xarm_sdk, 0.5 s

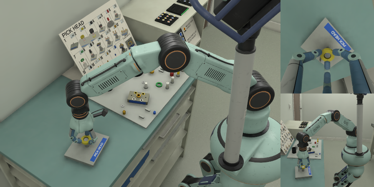R 372 504 66, 1 -1 -100, -61 79 -2, 33, tips 0 -25 146, 21 12 146, -21 12 146. Base. Camera -285 889 1041, 49 -52 -70, -72 -69 1
arm.set_servo_cartesian([371.5, 503.7, 66.0, -179.1, 0.1, -142.1])
arm.set_gripper_position(196)
arm.move_thumb(0.0, -24.6, 145.9)
arm.move_index(21.5, 12.2, 146.3)
arm.move_middle(-20.6, 11.8, 146.0)
base.move(0.0, 0.0, 0.0)

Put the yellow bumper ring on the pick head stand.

arm.set_servo_cartesian([371.6, 503.7, 36.3, -179.1, 0.1, -142.1])
arm.set_gripper_position(109)
arm.move_thumb(0.0, -15.7, 142.6)
arm.move_index(8.0, 4.7, 140.4)
arm.move_middle(-9.1, 5.5, 141.0)
base.move(0.1, -0.2, 0.0)
